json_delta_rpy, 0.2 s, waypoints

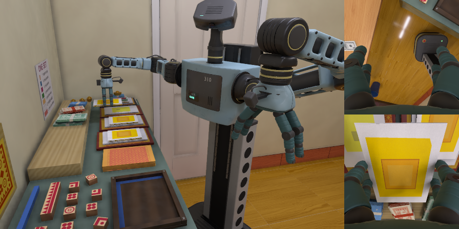R 268 -585 67, 1 0 -100, 42 91 1, 111, tips 19 -64 131, 19 63 131, -19 63 131, -19 -64 131. L 367 434 236, 0 0 -100, 0 -100 0, 112, tips 19 66 131, 19 -66 131, -19 -66 131, -19 66 131. Base. Camera 829 676 472, -60 -73 -34, -78 63 1

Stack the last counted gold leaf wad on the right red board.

{"right": {"position": {"x": -62.4, "y": -35.4, "z": -7.5}, "rotation": {"roll": -0.1, "pitch": 0.4, "yaw": 0.1}, "grip": 0.86, "thumb": {"thumb_x": 0.0, "thumb_y": 6.1, "thumb_z": 1.8}, "index": {"index_x": 0.0, "index_y": -10.2, "index_z": 2.9}, "middle": {"middle_x": 0.0, "middle_y": -10.2, "middle_z": 2.5}, "ring": {"ring_x": 0.0, "ring_y": 9.6, "ring_z": 2.6}}, "left": {"position": {"x": 0.1, "y": 0.2, "z": -0.1}}, "base": {"forward": -0.3, "left": 0.0, "turn_left": 0.0}}
